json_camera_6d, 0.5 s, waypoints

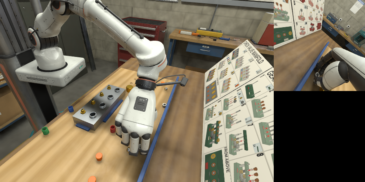R 14 182 471, -7 82 57, -26 54 -80, 12, tips 21 48 177, 34 82 178, 9 81 178, -14 57 94, -30 55 84. Base. Camera 454, 6 -81 -58
{"arm": {"position": [0.014, 0.182, 0.471], "rotation": [0.962, 0.205, -0.180, -0.264, 0.541, -0.799], "gripper": 0.012, "thumb": [0.021, 0.048, 0.177], "index": [0.034, 0.082, 0.178], "middle": [0.009, 0.081, 0.178], "ring": [-0.014, 0.057, 0.094], "little": [-0.030, 0.055, 0.084]}, "base": [0.000, 0.000, 0.000]}

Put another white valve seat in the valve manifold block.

{"arm": {"position": [0.014, 0.180, 0.471], "rotation": [0.962, 0.205, -0.180, -0.264, 0.541, -0.799], "gripper": 0.000, "thumb": [0.022, 0.058, 0.174], "index": [0.033, 0.078, 0.177], "middle": [0.009, 0.078, 0.176], "ring": [-0.014, 0.057, 0.088], "little": [-0.029, 0.057, 0.079]}, "base": [0.000, 0.000, 0.000]}
